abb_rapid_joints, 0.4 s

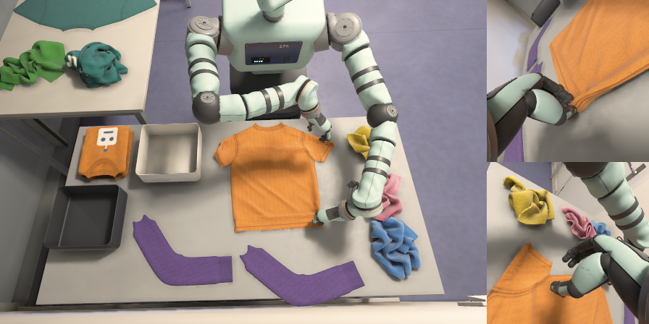R joints 107 22 -79 110 88 -81 88, 375 144 896, -7 -8 -99, 62 78 -11, 36, tips 12 15 104, 18 64 105, 3 64 105. L joints 75 38 -53 50 125 -78 -42, 650 147 778, 0 0 -100, -18 98 0, 0, tips 13 -39 102, 19 -46 105, 5 -45 104. Torso joints 166. Base. Camera 897 -98 1797, -42 -2 -91, 3 100 -3
T_ROB_R: MoveAbsJ [107.2,22.2,-78.6,110.0,87.9,-81.2,88.5], vmax, fine, tool0;
T_ROB_R: g_MoveTo 36.3;
T_ROB_R: Set_thumb [12.4,15.2,104.1];
T_ROB_R: Set_index [18.0,63.9,105.0];
T_ROB_R: Set_middle [3.1,64.3,105.0];
T_ROB_L: MoveAbsJ [75.5,38.1,-53.2,50.3,124.6,-78.2,-42.5], vmax, fine, tool0;
T_ROB_L: g_MoveTo 0.0;
T_ROB_L: Set_thumb [13.3,-39.0,101.5];
T_ROB_L: Set_index [18.9,-46.2,104.7];
T_ROB_L: Set_middle [5.4,-45.3,103.6];
Set_torso [166.0];
Set_base [0.0,0.0,0.0];

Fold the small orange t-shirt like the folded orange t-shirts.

T_ROB_R: MoveAbsJ [103.9,15.0,-80.4,104.4,78.9,-78.2,87.5], vmax, fine, tool0;
T_ROB_R: g_MoveTo 36.0;
T_ROB_R: Set_thumb [12.6,15.4,104.1];
T_ROB_R: Set_index [18.0,64.0,105.0];
T_ROB_L: MoveAbsJ [75.5,38.1,-53.1,50.2,124.7,-78.2,-42.5], vmax, fine, tool0;
T_ROB_L: Set_thumb [17.8,-65.8,84.3];
T_ROB_L: Set_index [15.5,-23.4,91.9];
T_ROB_L: Set_middle [4.4,-35.2,98.3];
Set_base [0.1,0.0,0.0];
